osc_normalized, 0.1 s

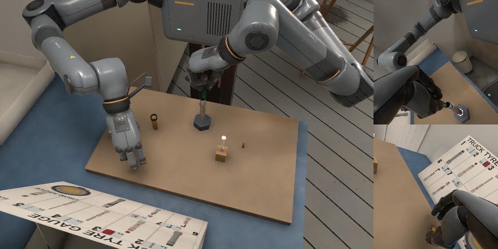R 534 -78 79, 1 1 -100, 86 50 1, 35, tips 17 21 124, 26 73 125, 6 73 125, -13 40 67. L 359 61 204, 0 -1 -100, 0 100 -1, 2, tips 17 -35 123, 24 -52 125, 6 -55 124, -13 -42 59. Camera 851 171 726, -55 -18 -81, -28 96 -3

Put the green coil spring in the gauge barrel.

[0.030, -0.023, -0.028, 0.000, 0.000, 0.000, 0.26, 0.000, 0.000, 0.000, 0.000, 0.000, 0.000, 0.000, 0.000, 0.000, 0.000, 0.000, 0.000, 0.000, -0.003, -0.003, -0.004, -0.004, -0.001, 1.00, 0.000, 0.000, 0.000, 0.000, 0.000, 0.000, 0.000, 0.000, 0.000, 0.000, 0.000, 0.000]
